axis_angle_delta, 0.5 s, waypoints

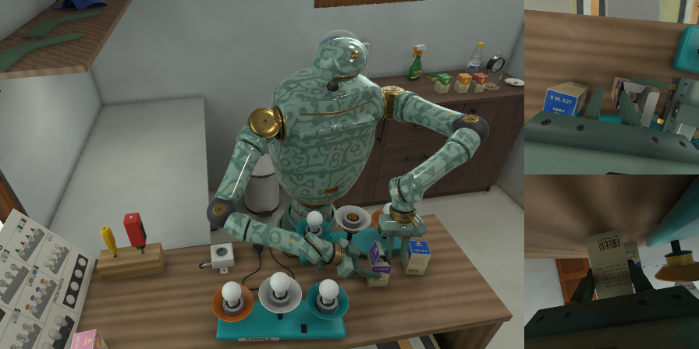R 509 -35 60, 30 86 -41, -94 33 0, 54. L 526 17 119, 23 -9 -97, -33 -94 1, 29. Base. Camera 1064 -539 949, -76 22 -61, 31 95 -3

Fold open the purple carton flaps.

right position: 0.0 0.0 -0.1; rotation: 0.65 0.36 0.67 0.2; gripper: 5.1
left position: -1.3 -3.5 0.3; rotation: -0.26 -0.42 0.87 0.3
base: 0.0 0.0 0.0
